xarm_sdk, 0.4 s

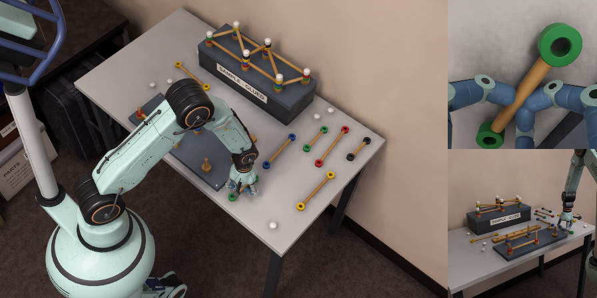R 417 -145 7, 1 0 -100, 1 100 0, 6, tips 0 -15 131, 6 7 129, -6 6 130. Base. Camera -245 -716 1576, 39 39 -83, 70 -71 -1
arm.set_servo_cartesian([417.0, -144.5, 6.6, -180.0, 0.4, 179.2])
arm.set_gripper_position(33)
arm.move_thumb(0.0, -14.9, 130.5)
arm.move_index(5.8, 6.6, 129.4)
arm.move_middle(-6.0, 6.2, 129.7)
base.move(0.0, 0.0, 0.0)

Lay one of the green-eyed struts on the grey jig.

arm.set_servo_cartesian([419.7, -119.5, 62.0, -180.1, 0.0, 174.5])
arm.set_gripper_position(29)
arm.move_thumb(0.0, 1.6, 118.2)
arm.move_index(-13.0, -7.5, 110.1)
arm.move_middle(12.6, -7.4, 109.4)
